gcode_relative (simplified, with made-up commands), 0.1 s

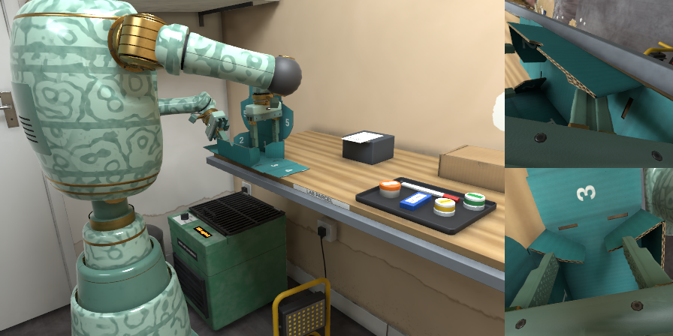R 474 -154 91, 0 -2 -100, -99 11 0, 72. L 439 8 53, -10 -76 -64, 7 64 -77, 0. Base. Camera -337 -1040 396, 61 73 -31, 75 -66 -5

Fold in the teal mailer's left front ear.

T1 G91 G1 X0.0 Y0.0 Z0.0 A0.0 B0.0 C0.0 S72.5
T2 G91 G1 X9.4 Y11.1 Z-0.3 A0.1 B-0.1 C0.0 S0.0
